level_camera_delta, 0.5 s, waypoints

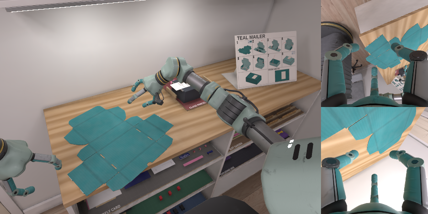R -94 543 752, -69 72 11, -72 -69 2, 81, tips 0 -50 147, 41 24 147, -41 24 147. L -322 501 340, 19 93 33, -68 -12 72, 83, tips 0 52 147, 42 -24 147, -42 -24 147. Base. Camera 650, 2 62 79, 100 -3 0

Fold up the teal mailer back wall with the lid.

R500517503500501502504t500500500i503501500m498501500 L520503580495411449502t500499500i502499500m498499500 B500500500
